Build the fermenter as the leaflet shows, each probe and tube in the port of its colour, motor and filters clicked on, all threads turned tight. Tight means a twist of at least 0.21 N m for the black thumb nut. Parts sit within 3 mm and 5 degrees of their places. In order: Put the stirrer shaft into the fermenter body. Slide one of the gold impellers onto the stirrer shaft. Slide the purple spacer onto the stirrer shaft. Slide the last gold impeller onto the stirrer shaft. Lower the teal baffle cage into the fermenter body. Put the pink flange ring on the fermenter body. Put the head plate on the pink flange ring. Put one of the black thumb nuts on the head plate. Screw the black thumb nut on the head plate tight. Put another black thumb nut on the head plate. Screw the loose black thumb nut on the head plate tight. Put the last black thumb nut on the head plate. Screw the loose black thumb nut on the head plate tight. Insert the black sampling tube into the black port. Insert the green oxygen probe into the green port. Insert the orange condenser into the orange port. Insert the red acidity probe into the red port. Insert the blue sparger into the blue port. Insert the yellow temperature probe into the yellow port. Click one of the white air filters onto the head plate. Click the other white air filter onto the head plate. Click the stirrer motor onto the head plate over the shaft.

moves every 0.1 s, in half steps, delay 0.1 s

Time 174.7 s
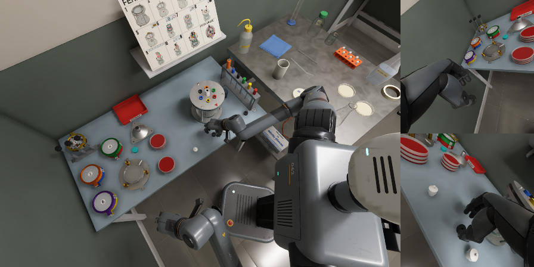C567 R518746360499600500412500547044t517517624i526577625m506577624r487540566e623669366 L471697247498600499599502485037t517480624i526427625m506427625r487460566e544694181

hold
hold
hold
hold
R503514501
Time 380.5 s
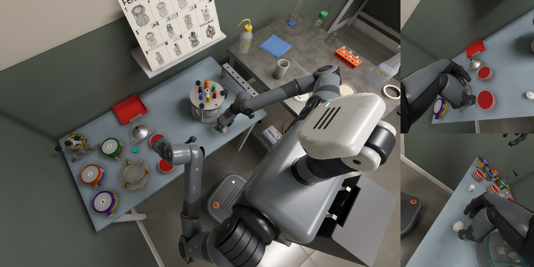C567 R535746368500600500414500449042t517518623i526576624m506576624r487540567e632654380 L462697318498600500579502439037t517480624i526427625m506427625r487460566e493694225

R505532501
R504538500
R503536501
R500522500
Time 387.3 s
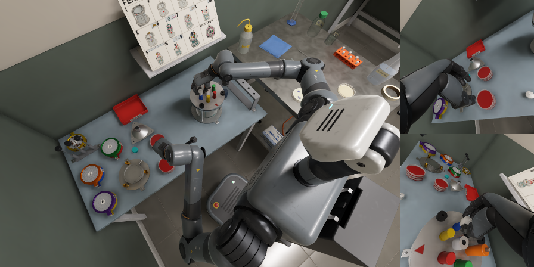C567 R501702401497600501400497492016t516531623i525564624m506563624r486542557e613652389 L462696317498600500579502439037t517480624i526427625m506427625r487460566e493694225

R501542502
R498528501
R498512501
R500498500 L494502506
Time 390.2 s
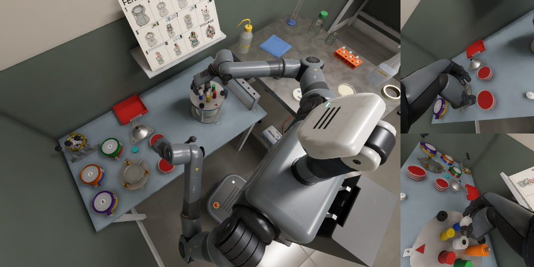C567 R501702400499600500400499491024t516527623i525568625m506567625r486543556e614651389 L462697318498600500579502439037t517480624i526427625m506427625r487460566e493694225

Ri500502500m500502500r500499505
Rm500499500r500499505
Ri500499500
Rr500499504
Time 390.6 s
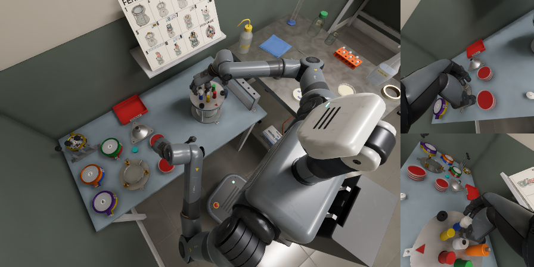C567 R501702400499600500400499491035t517521623i526573625m506573625r487541563e614651389 L462697318498600500579502439037t517480624i526427625m506427625r487460566e493694225

hold
hold
R500472500t500496501i500504500m500504500
R500446500500498500500
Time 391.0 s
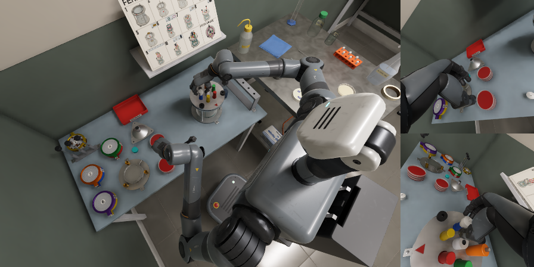C567 R501702400499600500400499491035t516521623i526572625m506572625r487540567e613651389 L462697318498600500579502439037t517480624i526427625m506427625r487460566e493694225

R502440492500494500500t500497500
R502448476500488500500
R497478448500482500500
R489508418500476500500
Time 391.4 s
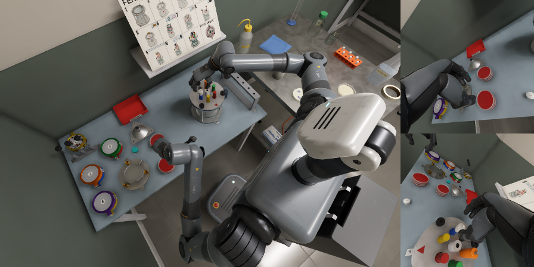C567 R501690397498600500401498485042t516518623i526576625m506576625r487540567e614647391 L462697318498600500579502439037t517480624i526427625m506427625r487460566e493694225

R480534407499474498500
R473548411501474497500
R470560415500476500500
R470566418500478500500
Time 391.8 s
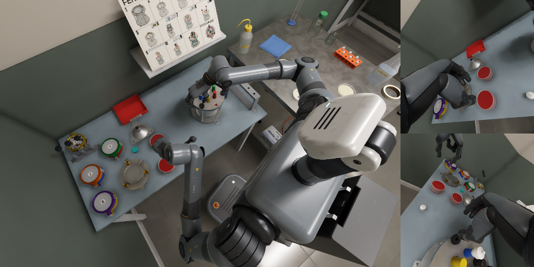C567 R496698377500600500406500466042t516518623i526576625m506576625r487540567e609652390 L462697318498600500579502439037t517480624i526427625m506427625r487460566e493694225

R469570421500478500500
R472572426500478500500
R477578426500478500500
R479580429500478500500
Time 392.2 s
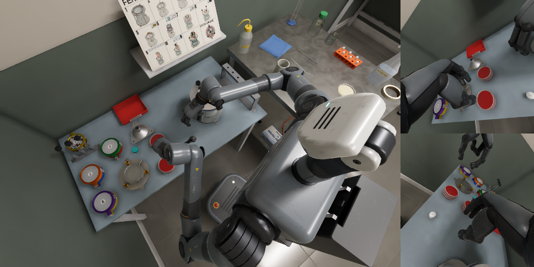C567 R490714360500600500413500451042t516518623i526576625m506576625r487540567e599662387 L462697318498600500579502439037t517480624i526427625m506427625r487460566e493694225

R486582434500480500500
R494586436501480502500
R505588441501478502500
R515584447500480500500
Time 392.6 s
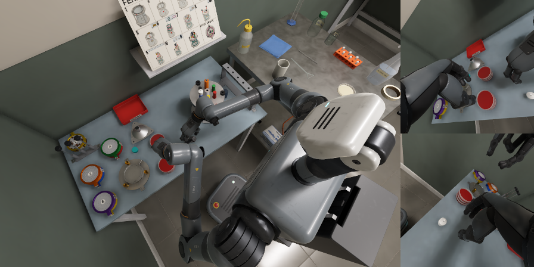C567 R488732345500600500422500437042t516518623i526576625m506576625r487540567e592672382 L462697318498600500579502439037t517480624i526427625m506427625r487460566e493694225

R519568458500484500500
R519548473500488500500
R512524488
R503506498
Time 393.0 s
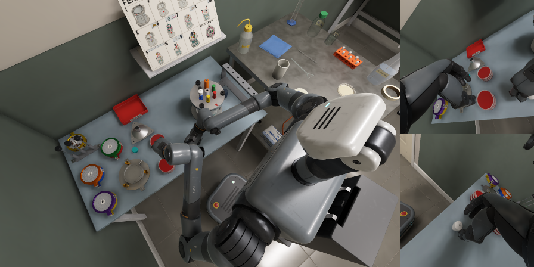C567 R492746338500600500430500429042t516518623i526576625m506576625r487540567e590677378 L462697318498600500579502439037t517480624i526427625m506427625r487460566e493694225

hold
R500500500
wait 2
R502516499
R503534501
R503540501
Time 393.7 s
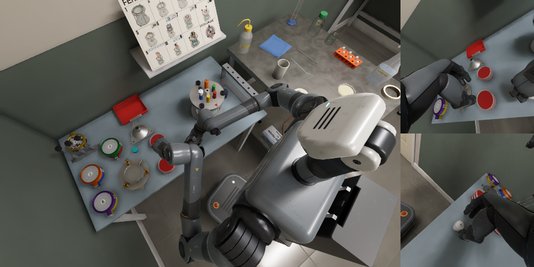C567 R492747337500600500430500429042t516518623i526576625m506576625r487540567e590678377 L462697318498600500579502439037t517480624i526427625m506427625r487460566e493694225

R500536500
R500522500
R500508500
hold
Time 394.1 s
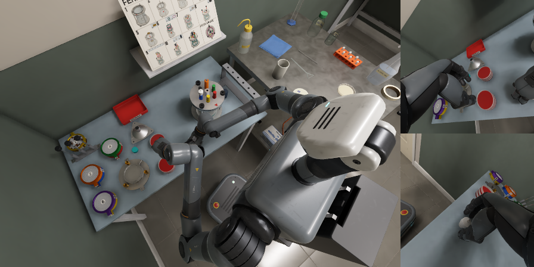C567 R492755337500600500430500429042t516518623i526576625m506576625r487540567e589680375 L462697318498600500579502439037t517480624i526427625m506427625r487460566e493694225

Rt500504500i500497500m500497500
R500498500t500506500i499494500m500495500
Rm500495500
Rt500504500i499494500m500495500
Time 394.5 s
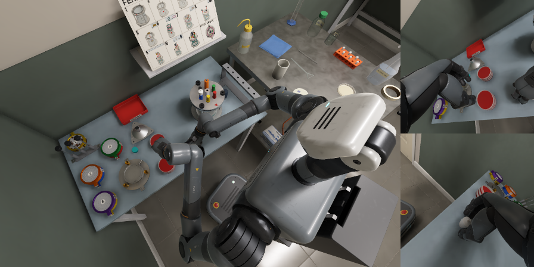C567 R492755337500600500430500429039t516519623i526575625m506575625r487540567e589680375 L462697318498600500579502439037t517480624i526427625m506427625r487460566e493694225

Rt500503500i499494500m500495500
Rt500503500i499494500m500495500
Rt500503500i499494500m500495500
Rt500504500i499494500m500495500
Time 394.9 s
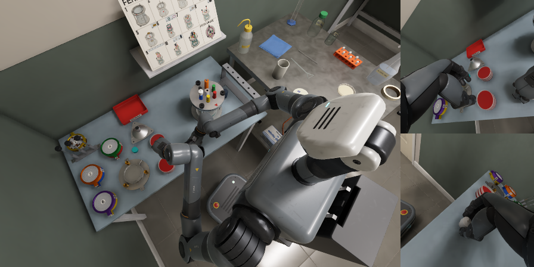C567 R492755338500600500430500429026t517525623i525566625m506568625r487540567e589680375 L462697318498600500579502439037t517480624i526427625m506427625r487460566e493694225

Rt500504500i499493500m500495500
Rt500499500i500499499m500495500
Rm500495500
Rm500494500
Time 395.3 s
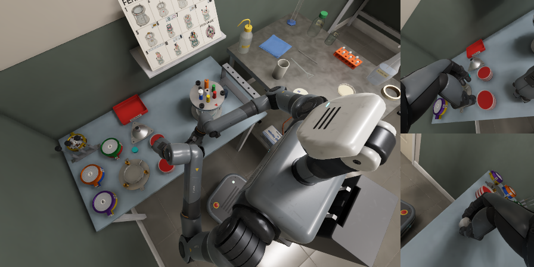C567 R492755337500600500430500429020t516525624i525562626m506562625r487540567e589680375 L462697318498600500579502439037t517480624i526427625m506427625r487460566e493694225

Rt501510498i499493499m500498499r500500499
Rt502517496i499490498m500496497r500500497
Rt501513498i499493499m500499498
Rt501513497i499492498m500497498r500500497
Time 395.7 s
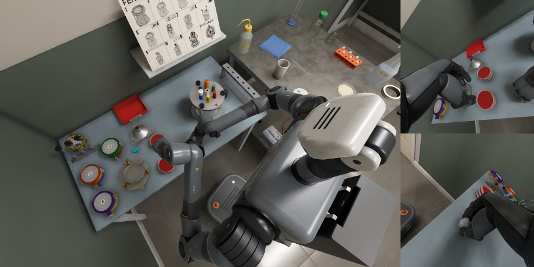C567 R492755338500600500430500429019t516525623i525561625m506560625r487540566e589680375 L462697318498600500579502439037t517480624i526427625m506427625r487460566e493694225

Rt502515497i499491498m500495498r500500497
Rt502515496i499490497r500500497
Rt502516496m500494497r500500497
R500498500i499489496r500500497
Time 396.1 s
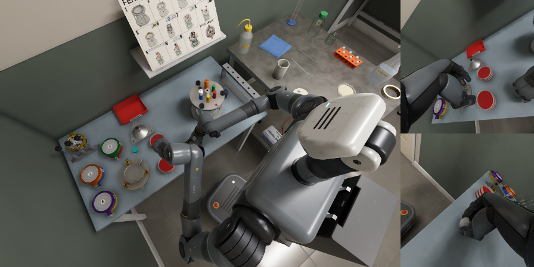C567 R492755337500600500430500429018t516526624i525561626m506561624r487541562e589680375 L462697318498600500579502439037t517480624i526427625m506427625r487460566e493694225

R499474503
R501446506t502517495r500501497
R503422512500504500500e515470529
R503408521500510500500t503519495i499489496m500494497e520464530
